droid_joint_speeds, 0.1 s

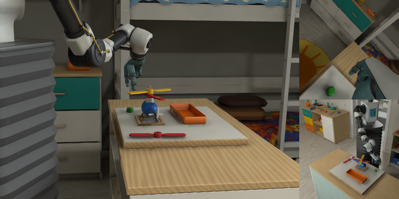R joints 32 3 73 25 -77 -41, 575 -192 137, 2 -2 -100, 76 65 0, 46, tips 15 5 124, 15 89 126, 6 44 74, -10 40 66, -21 39 60. Torso joints 453. Base. Camera -952 -856 419, 92 35 -20, 36 -93 2

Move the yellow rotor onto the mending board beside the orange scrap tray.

[-0.35, 0.31, 1.10, 0.20, -0.57, -0.31, 0.69, 0.000, 0.027, 0.000, 0.000, -0.039, 0.001, 0.000, 0.000, 0.000, 0.000, 0.000, 0.000, 0.000, 0.000, 0.000, 0.000, 0.000, 0.000, 0.00]
